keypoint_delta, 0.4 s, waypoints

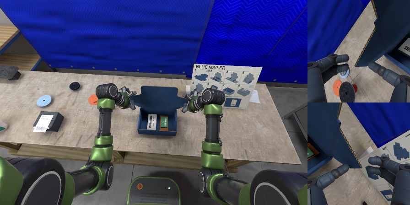R 205 713 474, -7 70 71, 57 -55 60, 40, tips 0 -29 129, 12 28 130, -12 28 131. L -141 712 494, 16 70 69, 49 55 -67, 40, tips 0 29 130, 12 -28 131, -12 -28 131. Base. Head 3 57. Camera 1792, 0 84 54, 100 0 0

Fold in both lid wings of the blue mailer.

R447511498507488517513494501t500500500i500500500m500501500 L551511492495489517487495501t500500500i500500500m500500500 B500500500
